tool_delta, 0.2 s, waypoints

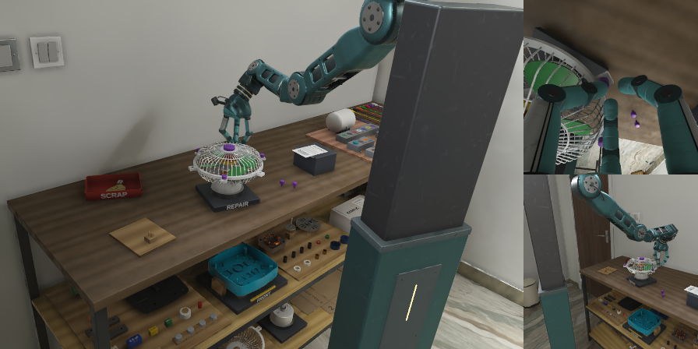R -48 562 1395, -2 100 0, 86 2 51, 17, tips 0 -13 149, 16 9 152, -16 9 152. Base. Camera 1530, 3 44 90, 100 -7 0

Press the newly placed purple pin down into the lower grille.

R499502513499499500509t500487508i500500500m500500500 B500500500
